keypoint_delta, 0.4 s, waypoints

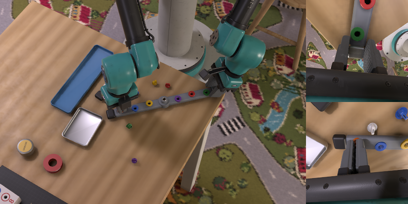R -70 1261 711, 0 100 0, 89 0 45, 3. L 218 1279 785, -39 91 -10, -26 0 97, 27. Camera 1301, 2 87 50, 100 -2 0

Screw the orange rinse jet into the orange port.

R500502499502500518495500483 L500500500507499474493499526
